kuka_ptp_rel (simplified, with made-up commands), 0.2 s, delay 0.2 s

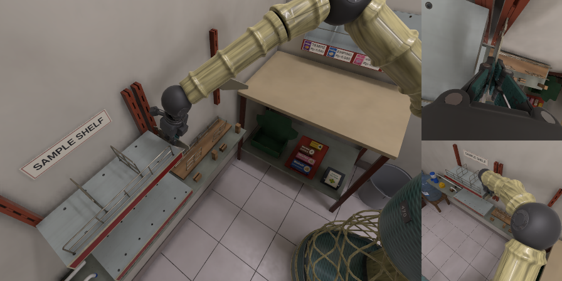R joints 128 11 36 79 -59 -54 67, 941 -86 327, 32 -11 -94, -35 -94 -1, 3. Torso joints 627. Base. Camera 617 352 951, 22 -58 -79, -96 -29 -6

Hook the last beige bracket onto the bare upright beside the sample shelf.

GRIP(0.0)
